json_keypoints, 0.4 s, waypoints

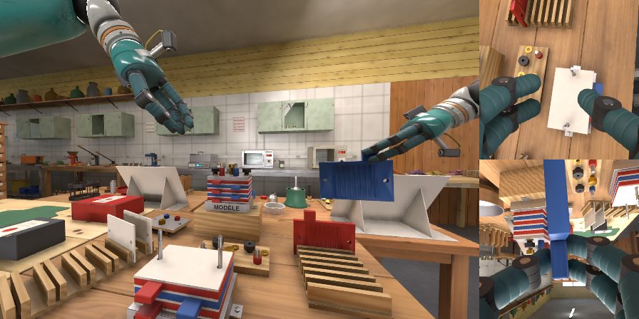R 599 -319 296, 30 79 -53, -94 35 -1, 5, tips 0 -12 144, 12 11 146, -12 11 146. L 493 120 352, 11 -54 -83, -98 8 -19, 30, tips 0 24 145, 12 -23 147, -12 -23 147. Base. Head 1 1. Camera 199 1 293, 100 1 -3, 1 -100 0
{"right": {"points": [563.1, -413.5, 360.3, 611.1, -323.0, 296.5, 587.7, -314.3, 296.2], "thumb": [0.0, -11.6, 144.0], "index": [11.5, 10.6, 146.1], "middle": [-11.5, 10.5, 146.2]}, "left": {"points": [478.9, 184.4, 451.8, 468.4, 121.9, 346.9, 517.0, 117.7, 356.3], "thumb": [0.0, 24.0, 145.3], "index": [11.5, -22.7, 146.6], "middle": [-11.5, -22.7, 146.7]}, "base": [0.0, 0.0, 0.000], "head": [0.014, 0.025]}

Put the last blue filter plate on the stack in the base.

{"right": {"points": [530.9, -325.3, 342.9, 578.0, -233.1, 281.5, 559.6, -231.0, 273.8], "thumb": [0.0, 20.4, 123.0], "index": [11.5, -17.7, 130.1], "middle": [-11.5, -18.4, 129.2]}, "left": {"points": [478.7, 185.1, 452.0, 468.2, 122.3, 347.3, 516.9, 118.1, 356.7], "thumb": [0.0, 24.1, 145.3], "index": [11.5, -22.8, 146.6], "middle": [-11.5, -22.8, 146.6]}, "base": [0.0, 0.1, 0.000]}
